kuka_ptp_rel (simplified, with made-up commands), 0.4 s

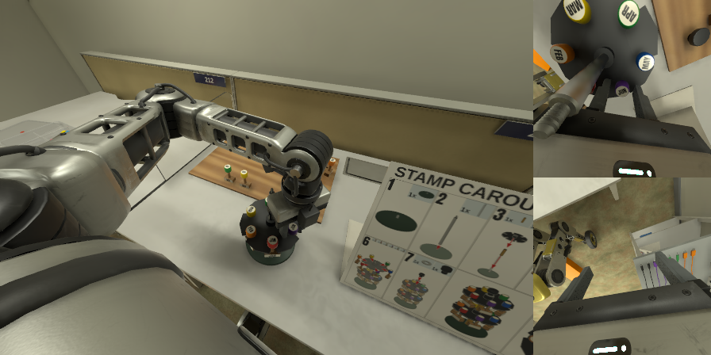R joints 105 33 65 109 72 101 34, 57 -572 282, 0 0 -100, 0 -100 0, 110. L joints 82 38 -90 127 -99 90 146, 320 101 111, 1 0 -100, 84 -55 1, 40. Torso joints 355. Base. Head 31 45. Camera 110 42 481, 61 37 -70, 52 -85 0

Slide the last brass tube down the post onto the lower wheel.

R: PTP_REL {A1 -0.10, A2 0.03, A3 0.27, A4 0.07, A5 0.14, A6 -0.17, A7 -0.01}
L: PTP_REL {A1 1.80, A2 -0.02, A3 -0.40, A4 0.19, A5 1.55, A6 -0.26, A7 0.24}
L: GRIP(40.4)
SET_torso({t1 1.3})
